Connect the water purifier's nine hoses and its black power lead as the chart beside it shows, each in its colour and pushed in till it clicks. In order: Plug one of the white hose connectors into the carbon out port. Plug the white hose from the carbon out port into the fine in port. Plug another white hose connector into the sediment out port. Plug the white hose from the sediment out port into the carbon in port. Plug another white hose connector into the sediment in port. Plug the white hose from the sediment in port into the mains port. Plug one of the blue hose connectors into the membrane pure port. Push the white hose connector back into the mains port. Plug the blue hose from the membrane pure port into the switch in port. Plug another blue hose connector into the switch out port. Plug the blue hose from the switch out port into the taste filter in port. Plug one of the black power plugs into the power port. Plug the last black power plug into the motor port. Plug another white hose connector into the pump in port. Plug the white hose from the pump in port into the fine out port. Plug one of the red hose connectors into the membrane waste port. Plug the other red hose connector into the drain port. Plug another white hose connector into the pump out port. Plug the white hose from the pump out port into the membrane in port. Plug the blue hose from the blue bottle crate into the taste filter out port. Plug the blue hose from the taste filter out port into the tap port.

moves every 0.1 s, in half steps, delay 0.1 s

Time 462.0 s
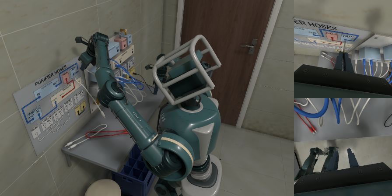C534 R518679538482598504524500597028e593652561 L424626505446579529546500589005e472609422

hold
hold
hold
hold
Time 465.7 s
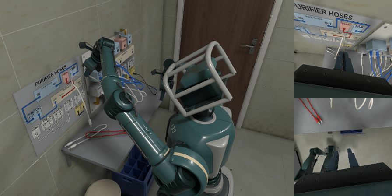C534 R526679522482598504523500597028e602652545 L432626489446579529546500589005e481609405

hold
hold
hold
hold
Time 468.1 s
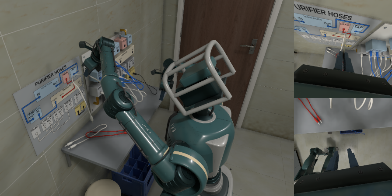C534 R526679522482598504523500597028e602651545 L432626489446579529546500589005e481608405

Re499500498
Re500500500
Re499500498
Re499500498
Re499500498
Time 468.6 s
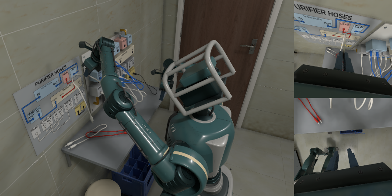C534 R526679522482598504523500597028e602651545 L432626489446579529546500589005e481608405

Re499500498
Re504500498
R499500498498500501500e502498499
Re502500499
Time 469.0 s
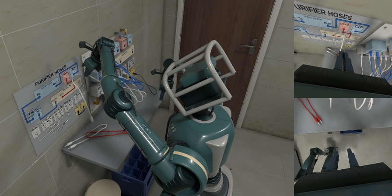C534 R526679522482598504524500597028e602651545 L432626489446579529546500589005e481608406

R500502500e501500497
Re499500498
Re499500498
Re499500498
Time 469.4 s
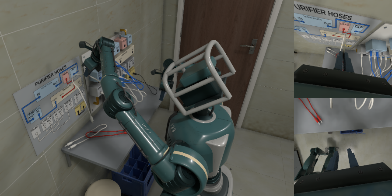C534 R526680522481598503524501597028e602651545 L432626489446579529546500589005e481608405

R499498498500502500500e496498500
R495498493500506496500e483494507 L503500497
R494498492500514494500e473490509 L505500491
R488498488496522491500e505372481 L505500487e496498491
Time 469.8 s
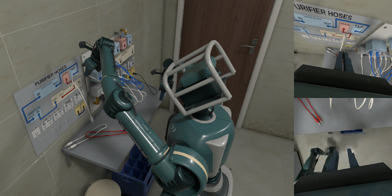C534 R526679521483599504527501596028e599650546 L432626489446579529546500589005e481608404

R484496483495526489500e473436503 L508498484e491492478
R483494479496538484500e457436507 L509500481e488488470
R479494474494550481500 L510500476
R474496469493542483500 L513500473
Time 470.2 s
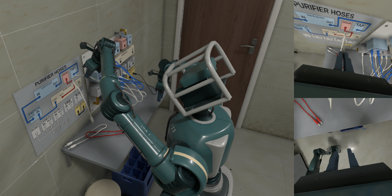C534 R522679517493600503545501589028e590639547 L434626485445579529546500589005e478606399

R476496469490536487500 L515500472
R477494471488534488500 L516498472
R476496469488534488500 L516500470
R474496469489534489500 L515500468
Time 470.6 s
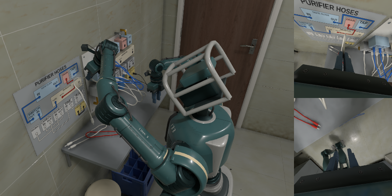C534 R518678511502600497565501576028e582632547 L437626480445579529546500589005e476605393

R474498469489536489500 L515500468
R474498469487536490500 L517498469
R474500468486534493500 L516500470
R474502468486534493500 L516500470
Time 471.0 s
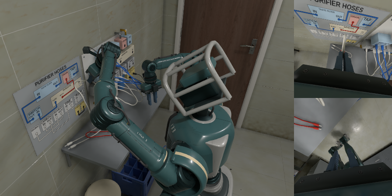C534 R511677503509598484585501553028e573627545 L441626472446579529546500589005e474603383

R474504468486534493500 L516500470
R472506468485534495500e490346418 L516500470
R472508468485536495500e492354423 L516500470
R466504475486546497500e495404446 L515500468
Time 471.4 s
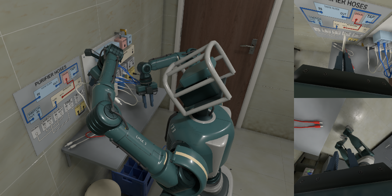C534 R506679495511595472593500536028e568612538 L444626466446579528546500589005e473602377

R466508475484546498500e492490492 L516498470
R469516472482538499500 L514500477e503492471
R468514470483536501500 L512500478
R469514467485534500500e490516508 L510500476
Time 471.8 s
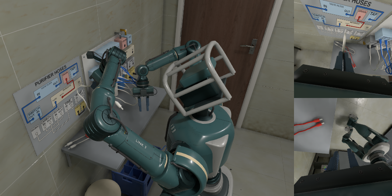C534 R499681490501591458600500504028e566611537 L447626460446579528546500589005e473601370

R469516467486534502500e494528516 L509500481
R468518470484536504500 L506500489
R468520470483536505500 L505500491
R468522470484534504500
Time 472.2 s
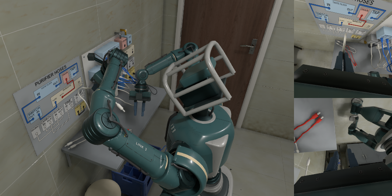C534 R493684484490586450598500481028e564615539 L449626456446579528546500589005e473601368

R466522471485534506500
R465522473485536506500 L500498500
R466522475486536508500e488510503
R467522473487536510500
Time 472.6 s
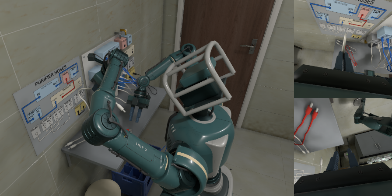C534 R486688477473579445590500456028e562616540 L449626456446579528546500589005e473601367

R467520473487534510500
R469520476489532509500
R472518479491530510500e468488485
R479512485492522508500e475498491
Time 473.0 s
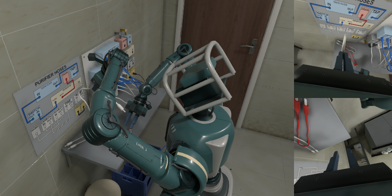C534 R478693471453570447574500433028e555614537 L449625456446579528546500589005e474601367

R486506488493514505500e483500496
R491506495497510503500e473458461
R495504498e476454462 L500500500
Re478452462
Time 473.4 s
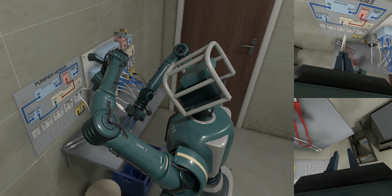C534 R476694469447567448569499428028e553615536 L449626456446579528546500589005e474601367

Re482458466
Re485460469
Re485460469
Re483460470
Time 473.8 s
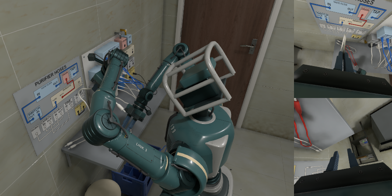C534 R475694469447568448569498427028e552614535 L449626456446579528546500589005e474601367

Re483460470
hold
Le499496498
R500498500502500499500e496494500 Le499494498
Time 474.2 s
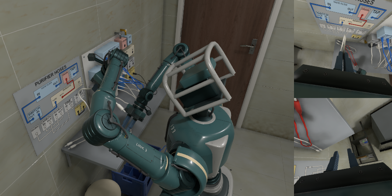C534 R475695469446567448568499427028e553616535 L449626455446579528546500589005e475603368

R499494498502498499500e488484498
Re493492499
hold
hold
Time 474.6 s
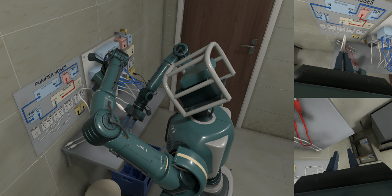C534 R475694469447567448569499427028e552614535 L449626455446579528546500589005e474601367

hold
hold
hold
hold
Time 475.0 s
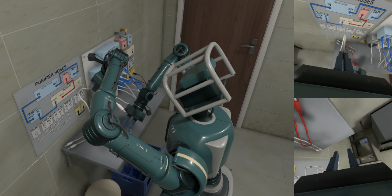C534 R475694469447567449569499427028e552614535 L449626456446579528546500589005e474602367

R486496504496502500500
R471492503492502497500
R459492506488500496500
R453492507484502498500
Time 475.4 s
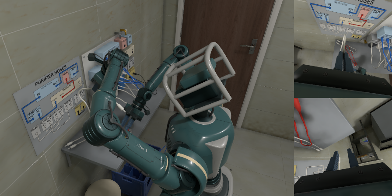C534 R472693469447566447568496427028e552619538 L449626456446579528546500589005e474602367

R447494503484504498500
R448494494486502497500
R458496487
R472498484
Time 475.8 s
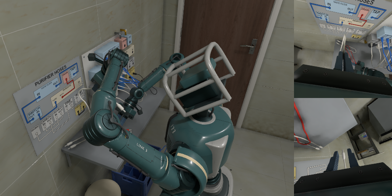C534 R460692469448561441567486427028e546633541 L449626456446579528546500589005e474602367

R484500487498502501500
R491500493
hold
hold
